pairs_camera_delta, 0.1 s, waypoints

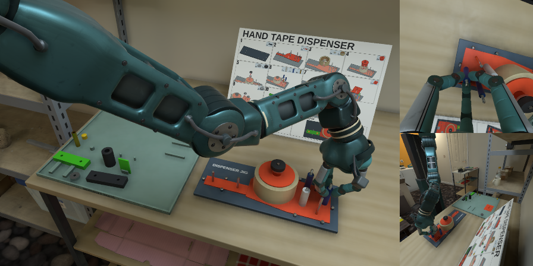R 297 127 708, -2 78 62, -82 -37 44, 9, tips 0 -12 152, 11 7 153, -11 7 152. Base. Camera 614, -1 -78 -63

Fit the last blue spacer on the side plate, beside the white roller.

position x=+0 y=+0 z=+0 grip=+4 thumb thumb_x=+0 thumb_y=-3 thumb_z=+0 index index_x=+1 index_y=+1 index_z=+0 middle middle_x=-2 middle_y=+1 middle_z=+1 | base forward=+0 left=+0 turn_left=-0.1
